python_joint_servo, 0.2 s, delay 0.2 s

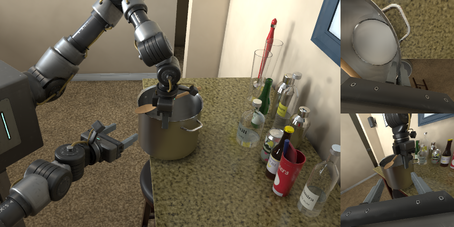R joints 88 -3 -89 102 -13 -10 -91, 374 303 230, -9 98 -19, 100 10 2, 73. L joints -16 135 7 118 -56 31 -11, 400 476 176, 0 1 -100, 52 -85 -1, 7. Torso joints 777. Camera 922 -216 865, -47 65 -60, 78 62 5
right.servo_j([1.529, -0.060, -1.554, 1.777, -0.218, -0.177, -1.589])
right.gripper.move(0.073)
left.servo_j([-0.278, 2.360, 0.130, 2.066, -0.979, 0.533, -0.190])
left.gripper.move(0.007)
torso.move(0.777)

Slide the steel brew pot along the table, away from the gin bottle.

right.servo_j([1.504, -0.070, -1.561, 1.778, -0.194, -0.212, -1.605])
left.servo_j([-0.424, 2.368, 0.296, 1.954, -1.030, 0.554, -0.034])
left.gripper.move(0.000)
